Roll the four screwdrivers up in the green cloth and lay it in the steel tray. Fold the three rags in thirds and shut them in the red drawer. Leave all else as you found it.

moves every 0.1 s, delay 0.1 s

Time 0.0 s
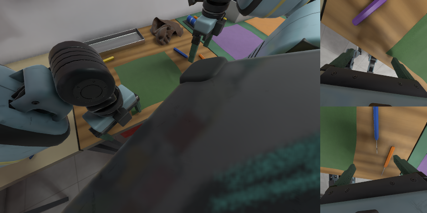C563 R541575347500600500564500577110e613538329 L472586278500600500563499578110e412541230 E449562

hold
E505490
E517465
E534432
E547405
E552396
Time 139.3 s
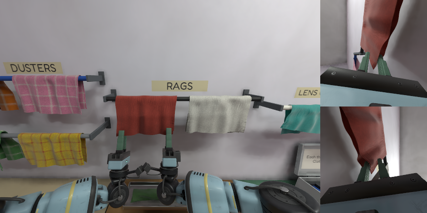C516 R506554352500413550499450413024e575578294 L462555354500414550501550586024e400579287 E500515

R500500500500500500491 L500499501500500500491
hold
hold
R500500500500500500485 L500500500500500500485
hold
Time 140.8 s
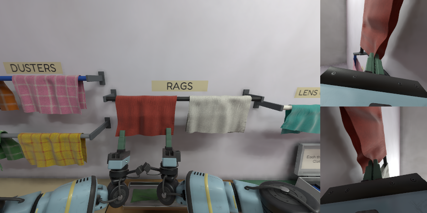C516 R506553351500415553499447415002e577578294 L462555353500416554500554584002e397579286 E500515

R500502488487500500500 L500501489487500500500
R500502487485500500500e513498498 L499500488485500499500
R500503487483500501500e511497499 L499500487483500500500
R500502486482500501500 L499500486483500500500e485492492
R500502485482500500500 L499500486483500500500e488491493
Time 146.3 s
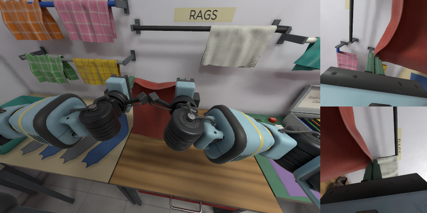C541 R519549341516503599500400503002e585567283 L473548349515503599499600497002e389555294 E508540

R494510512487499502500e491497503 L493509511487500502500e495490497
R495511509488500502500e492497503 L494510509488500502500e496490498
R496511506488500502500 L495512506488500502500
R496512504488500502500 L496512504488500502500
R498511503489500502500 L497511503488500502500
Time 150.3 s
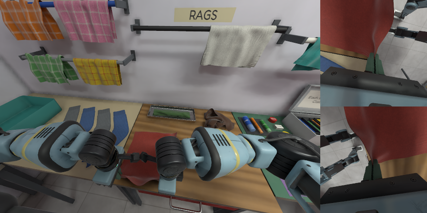C541 R505624280500600500514500599002e583573282 L460623288500600500485500401002e383569287 E508540

hold
E500508
E500525
E500541
E500541
hold
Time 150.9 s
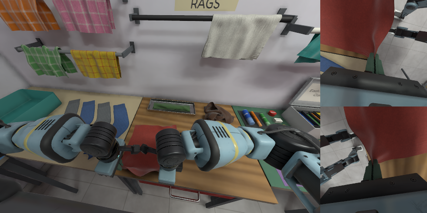C547 R505622281500600500514500599002e583571283 L460621289500600500485500401002e383566288 E508546

hold
hold
hold
hold
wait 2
R502488508504500499500 L500488508504500499500
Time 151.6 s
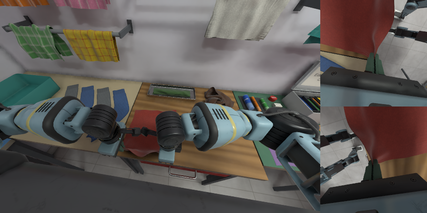C551 R505620282500600500514500599002e583569284 L460620290500600500485500401002e383565288 E508550

R504476516509500499500 L500476517508500499500
R505470520511500499500 L501471521511500499500
R505471520511500498500 L501472521511500499500
R505471521511500498500 L501472522511500498500
R504470521511500498500e501468505 L501471523511500498500
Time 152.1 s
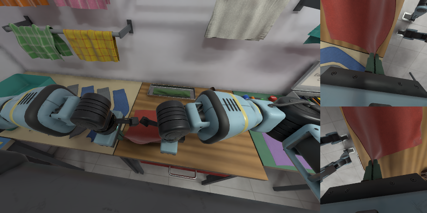C551 R508606292503598519514481597002e584559286 L460605300503598518485518403002e382558290 E508550

R504470522512500498500e502461504 L502471523512500499500
R504470523512500499500e502466502 L502471523513500499500
R504471523512500499500 L503471524513500498500
R505471524513500498500 L503471524512500498500
R504468525514500498500 L503469526513500498500
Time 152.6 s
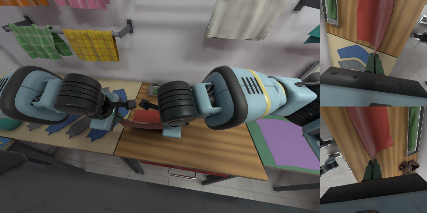C551 R510592303506593537513462592002e585545287 L461591311506592538486538409002e382553291 E508550

R504468525514500498500 L503469526514500498500e502486502
R504467526515500498500 L504468527515500498500e501486502
R504466528515500497500 L504467528516500498500
R504466529516500497500 L504466529516500498500
R504467529516500498500 L504467529516500498500
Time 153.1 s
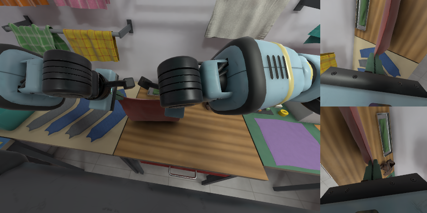C551 R512574317510579561511439578002e585534287 L463574325509579561488561422002e383546292 E508550

R505469528515500498500 L504469529515500498500
R505470528514500498500e501483496 L504471528514500498500
R504473528513500498500e502484496 L504474528513500498500
R504476527512500498500 L504477527512500498500
R504480525510500499500 L503480526510500498500
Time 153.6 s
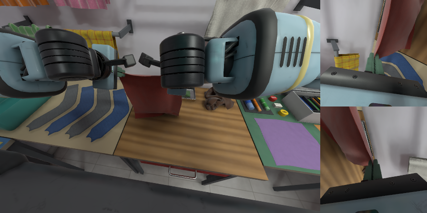C551 R514559333512560579508420560002e586525285 L466558341512561578490579440002e384543293 E508550

R504482525509500499500 L503482525509500499500
R504483524508500499500 L503483524509500499500
R504484523508500499500 L504484524508500499500
R504485523507500499500 L503485524507500499500
R504486523507500499500 L503486523507500499500e505495503
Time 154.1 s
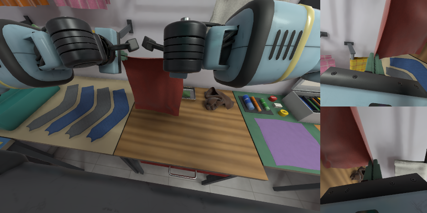C551 R516549346513547587506412547002e586523284 L468549354513548587492588453002e387542295 E508550

R504487523506500499500 L503488522507500499500
R504489522505500499500 L503490522506500499500
R504491521505500499500 L502492522504500499500
R503494519504500500500 L502494520503500500500
R502496512 L501496512
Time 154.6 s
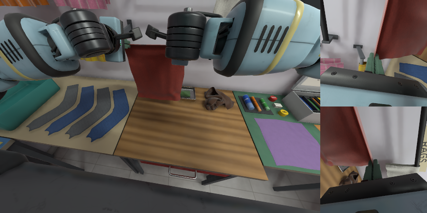C551 R518543358514539591505408538002e586522284 L470543366514539591494592462002e390542297 E508550

R501499504 L500499504501499500500
hold
hold
hold
hold
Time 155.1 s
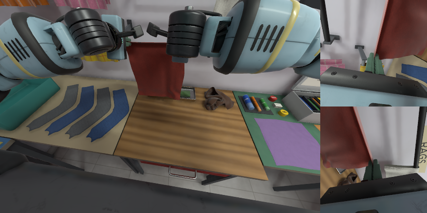C551 R518543360514538592505407537002e585523284 L470542368514538592494593463002e391542298 E508550

hold
hold
hold
hold
hold
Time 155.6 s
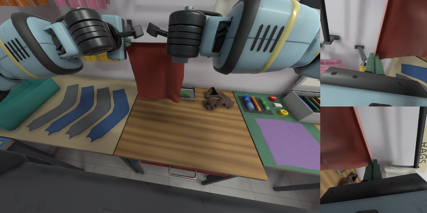C551 R518543360514538592505407538002e585523284 L470542368514538592494593463002e391542298 E508550

hold
hold
hold
hold
hold
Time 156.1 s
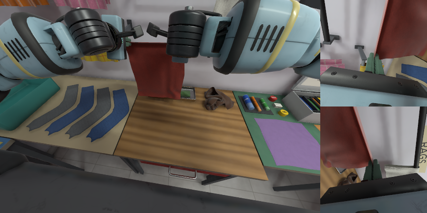C551 R518543360514538592505407538002e585523284 L470542368514538592494593463002e391542298 E508550

hold
hold
hold
hold
hold
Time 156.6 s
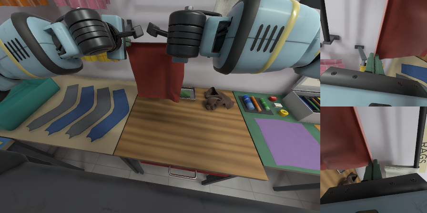C551 R518543360514538592505407538002e585523284 L470542368514538592494593463002e391542298 E508550

hold
hold
hold
hold
hold
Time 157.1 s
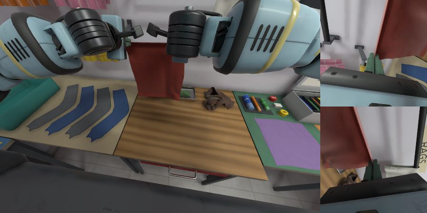C551 R518543360514538592505407538002e585523284 L470542368514538592494593463002e391542298 E508550

hold
hold
hold
hold
hold
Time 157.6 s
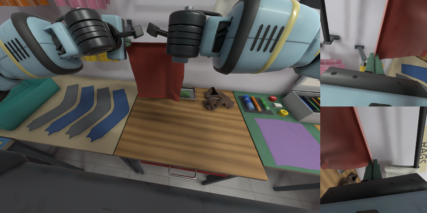C551 R518543360514538592505407538002e585523284 L470542368514538592494593463002e391542298 E508550

hold
R501506502 L500507502500500500500
R501513503 L500513503
R501516503499500500500 L500516503499500500500
R500515502 L500514502
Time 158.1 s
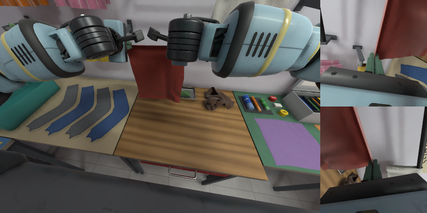C551 R518547360513539591505408538002e585525285 L470546369514539591494592462002e391544297 E508550

R500513501499501500500 L499513501499500500500
R500512501 L499512500499500500500
R500511501499500500500 L500511500499500501500
R501510500 L500511500499500501500
R501509498499500500500 L500509498499500500500
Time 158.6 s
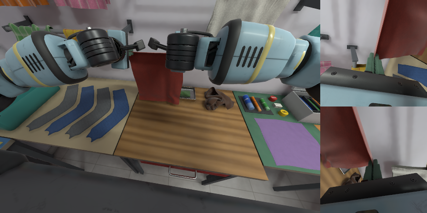C551 R518553361514540591506408540002e585528286 L470552369514540590493591460002e391546297 E508550

R500508495498500500500 L499508496499500500500
R499507492 L498507493498499500500
R499506490499500500500 L498506490
R499506489499501500500 L498506488499500500500
R498506488498501500500 L498506487498500501500
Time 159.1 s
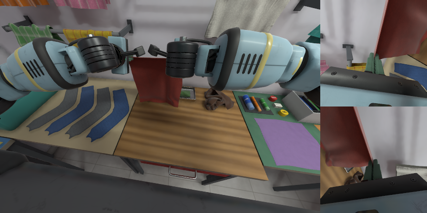C551 R518557357513543590506410542002e586530286 L470556365514543589494590458002e390548297 E508550

R498505486498500500500 L498505486e495497497
R498505485498500500500 L498504486498500500500
R498505484497500501500 L497504484497500500500
R497505483497500501500 L497505482497500501500
R497505482497500500500 L497505482497500501500
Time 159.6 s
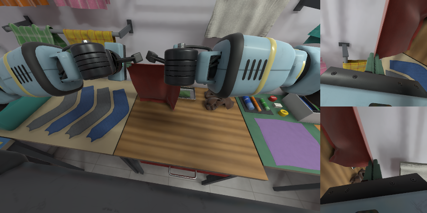C551 R517560349513547587507412546002e586531286 L468559358513547587493588454002e387547295 E508550

R498506481496500500500e498498500 L498505482496500500500
R498508481495500500500e499499500 L497507482495499500500
R497509482495500501500e500500500 L497509482495499501500
R497512483494501501500 L498512482494500501500
R497514482493500501500 L498514482493500501500
